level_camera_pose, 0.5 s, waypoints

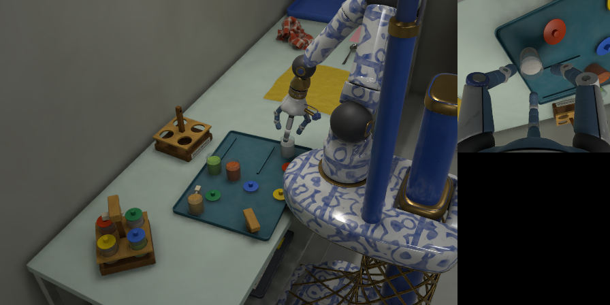R 134 1002 1314, -18 98 0, -95 -18 -26, 63, tips 0 -40 147, 35 20 147, -34 20 147. Base. Camera 1927, -4 63 77, 100 7 0
R533751579482598500405482474063t500500500i500500500m500500500 B500500500

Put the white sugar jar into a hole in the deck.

R533761579482598500405482474063i500501500
